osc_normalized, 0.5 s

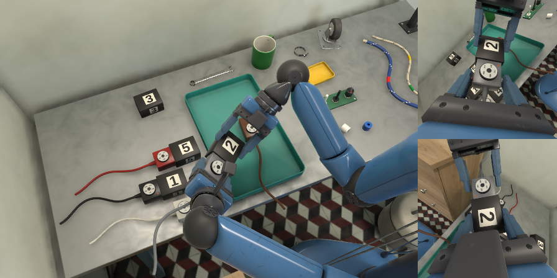R 352 -473 227, 79 25 -57, 54 -71 44, 65. L 425 -415 231, -35 -67 -66, -54 72 -44, 68. Camera 555 -101 1033, -17 -44 -88, -93 37 0

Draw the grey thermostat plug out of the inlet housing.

[0.000, 0.000, 0.000, 0.000, 0.000, 0.000, -0.17, 0.004, 0.007, -0.001, 0.000, 0.000, 0.000, 0.05]
